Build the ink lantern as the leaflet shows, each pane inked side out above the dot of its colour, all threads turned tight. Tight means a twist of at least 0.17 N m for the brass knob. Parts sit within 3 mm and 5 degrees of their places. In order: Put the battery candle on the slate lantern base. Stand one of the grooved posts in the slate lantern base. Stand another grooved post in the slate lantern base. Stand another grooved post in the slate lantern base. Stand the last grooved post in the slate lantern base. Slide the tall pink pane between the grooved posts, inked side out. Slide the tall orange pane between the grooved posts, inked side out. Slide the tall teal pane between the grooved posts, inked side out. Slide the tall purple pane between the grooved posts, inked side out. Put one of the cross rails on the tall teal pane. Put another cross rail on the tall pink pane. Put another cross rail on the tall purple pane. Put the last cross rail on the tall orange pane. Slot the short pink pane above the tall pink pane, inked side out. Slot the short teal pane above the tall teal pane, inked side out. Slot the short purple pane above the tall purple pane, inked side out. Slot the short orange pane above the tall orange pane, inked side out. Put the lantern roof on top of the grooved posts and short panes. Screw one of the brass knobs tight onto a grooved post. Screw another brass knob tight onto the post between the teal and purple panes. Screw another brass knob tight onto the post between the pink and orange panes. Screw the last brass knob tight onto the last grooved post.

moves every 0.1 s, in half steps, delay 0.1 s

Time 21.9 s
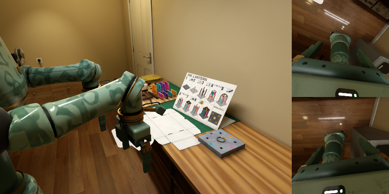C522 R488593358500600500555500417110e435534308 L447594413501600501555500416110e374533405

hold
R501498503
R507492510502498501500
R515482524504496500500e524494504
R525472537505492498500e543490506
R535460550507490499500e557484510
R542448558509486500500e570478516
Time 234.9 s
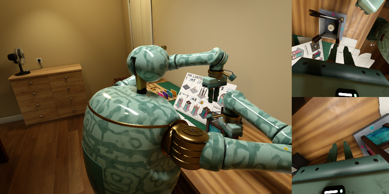C522 R579632420501600500490500599021e605593354 L576599462499600497407498463021e514558499

R430498594e492496621 L424554573494514508500
R432500590e483498617 L421556574496514509500
R435500583e477498606 L422554572496514509500
R448500569e474498587 L422556572496514509500
R463498549e481498557 L422556572494514508500
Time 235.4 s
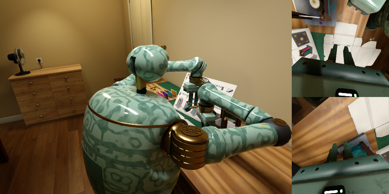C522 R562632443501600500490500599021e601591383 L556613481492600494404491475021e497569519

R479498528e488500532 L422556572494514508500
L422556572496514509500
L424552571497514507500
R499500497500500500500 L429550567497512507500
L441542555497510507500
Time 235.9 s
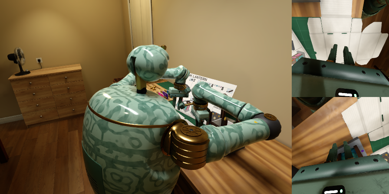C522 R560632446501600500490500599021e599591387 L534629502485598491402484488021e476581530

L459530539498508505500
L477516523
L490506509
hold
hold
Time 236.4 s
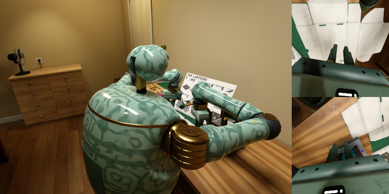C522 R560632446501600500490500599021e599591387 L530632506483598490402482491021e470584532

hold
B498503500
B494509500
R497498501 B489517500
B484523500
B480528500
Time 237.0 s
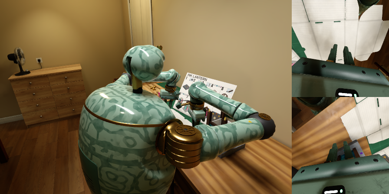C522 R553632449500600500490500599021e592591390 L523632509483598490402482491021e463583535

B477533500
B475538500
B473540500
B471542500
B471542500
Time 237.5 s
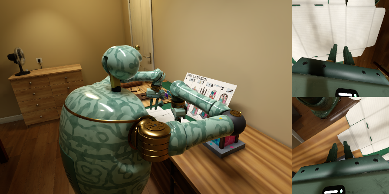C522 R530632457501600500490500599021e569591398 L500632517483598490402482491021e440583542

B472541500
B474538500
B477534500
B479531500
B483525500
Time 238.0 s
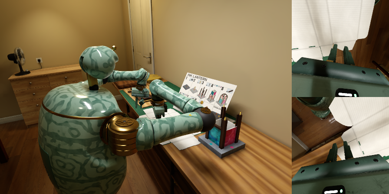C522 R508632465501600500490500599021e547591405 L478632525483598490402482491021e418583550

B487519500
B492512500
hold
B500505500
B502512500
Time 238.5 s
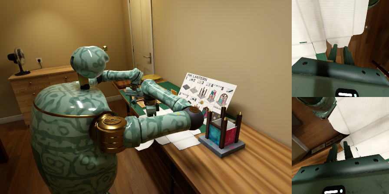C522 R501632467501600501490500599021e540591408 L472632527483598491402482491021e411584553

L497500501 B504521500
B506530500
B508537500
B510544500
B510551500
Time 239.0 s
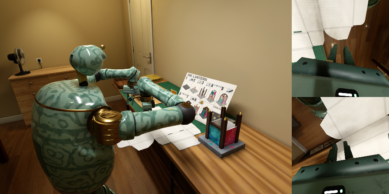C522 R494632483500600501490499599021e533591424 L464632543483598491402482491021e404583569

B511557499
B512562499
B513566500
B514567500
B514568499
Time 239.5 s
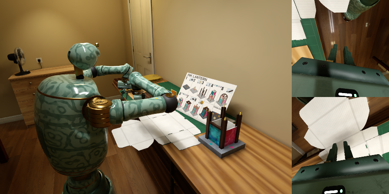C522 R479632514501600500490500599021e519591454 L450632574483598490402482491021e390583599

B513568499
B513566500
B513564500
B512559500
B511555499
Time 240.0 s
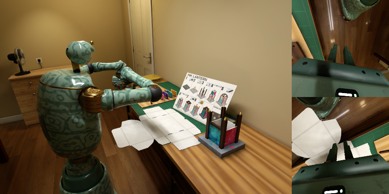C522 R464632545501600500490500599021e504591486 L435632605483598490402482491021e375584631

B510549500
B508542500
B507534500
B505525500
B503517500
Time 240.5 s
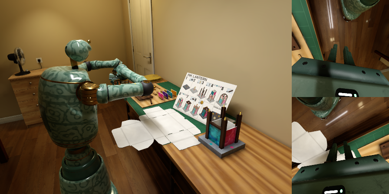C522 R456632565501600500490500600021e495591505 L426632625483598490402482491021e367584650

B502508500
hold
B502501500
B504503500
B507504500
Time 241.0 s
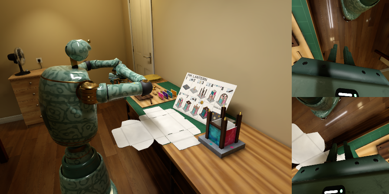C522 R455632567501600501490499600021e494591508 L426632627483598491402482491021e366583653

B509505500
B510506499
B512507499
B514508500
B516509500
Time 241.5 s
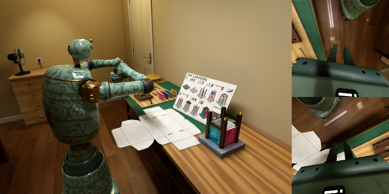C522 R458632573501600501490500600021e497591514 L428632633483598491402482491021e369583659

B517510500
B519511500
B520512500
B521513500
B522513500
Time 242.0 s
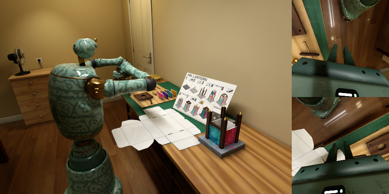C522 R463632586501600500490500600021e502591525 L434632646483598491402482491021e374584670

B523513500
B524514500
B525515500
B525515500
B525515500
